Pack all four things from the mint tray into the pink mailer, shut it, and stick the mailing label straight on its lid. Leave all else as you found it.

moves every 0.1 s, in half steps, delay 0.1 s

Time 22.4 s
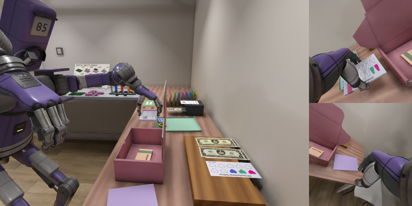C517 R441545331500600500594500465030t515525624i521569625m504569625r488570622e356525305 L488571434500600500400500504073t515497625i521409626m504408625r487408621e440539505

L482488398e537486413
L485488393500504500500e533488406
L489490395500504500500e526490406
L489496395500504500500e519490404
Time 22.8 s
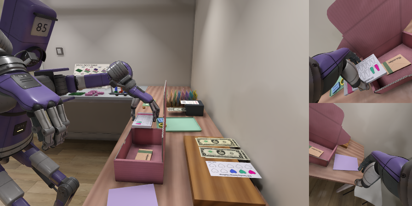C517 R441545330500600500594500465030t515525624i521569625m504569625r488570622e356525305 L485569414500600500400500507073t515497625i521409626m504408625r487408621e445537491

L490500396499504498500e512490405
L491502401499504498500
L494508421
L496514450
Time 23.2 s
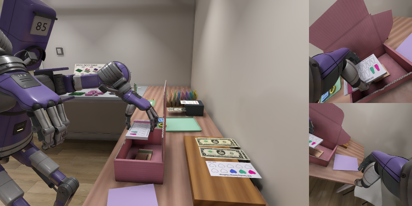C517 R441545330500600500594500465030t515525624i521569625m504569625r488570622e356524305 L483569391500600500400500510073t515497625i521409626m504408625r487408621e448535470

L496514472
L499508488
L501504494
L500502497500502500500
